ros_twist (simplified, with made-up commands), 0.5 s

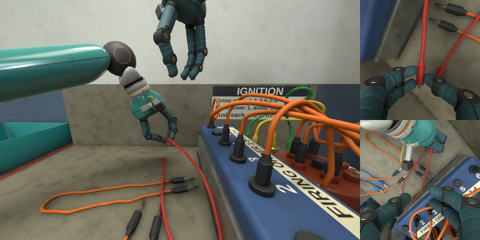R 452 -29 1110, 3 5 -100, 68 -74 -2, 27, tips 0 -23 145, 12 21 147, -12 21 147. L 554 8 933, 19 -43 -88, -40 79 -47, 8, tips 0 14 144, 12 -12 146, -12 -12 146. Base. Head -4 13. Camera 200 -7 1069, 97 -7 -23, -7 -100 0

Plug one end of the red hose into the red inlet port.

right_twist: {linear: {x: 0.143, y: 0.063, z: -0.046}, angular: {x: 0.45, y: -0.10, z: -1.01}}
right_gripper: {position: 0.027}
right_thumb: {thumb_x: 0.000, thumb_y: 0.000, thumb_z: 0.000}
right_index: {index_x: 0.000, index_y: 0.000, index_z: 0.000}
right_middle: {middle_x: 0.000, middle_y: 0.000, middle_z: 0.000}
left_twist: {linear: {x: -0.041, y: 0.022, z: 0.079}, angular: {x: -1.30, y: 0.14, z: 0.65}}
left_gripper: {position: 0.000}
left_thumb: {thumb_x: 0.000, thumb_y: 0.000, thumb_z: 0.000}
left_index: {index_x: 0.000, index_y: 0.000, index_z: 0.000}
left_middle: {middle_x: 0.000, middle_y: 0.000, middle_z: 0.000}
cmd_vel: {linear: {x: 0.000, y: 0.000}, angular: {z: 0.000}}
head: {pan: 0.00, tilt: 0.00}
